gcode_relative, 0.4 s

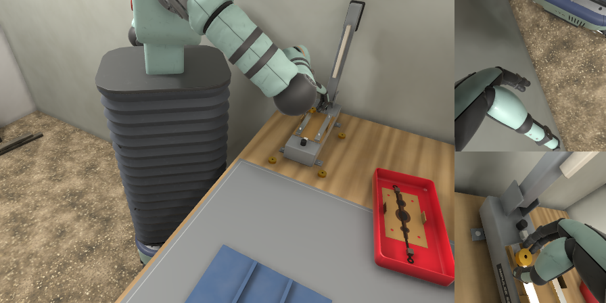R 450 -97 838, 0 0 -100, 100 -7 0, 32, tips 12 18 104, 20 61 105, 5 62 105. L -102 383 500, -68 30 -67, -70 0 71, 81, tips 13 10 103, 18 -89 104, 3 -89 105. Base. Camera -2 -906 1366, 15 75 -64, 98 -17 3

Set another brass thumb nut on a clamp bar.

T1 G91 G1 X8.2 Y-6.6 Z22.9 A-0.1 B0.1 C9.8 S31.0
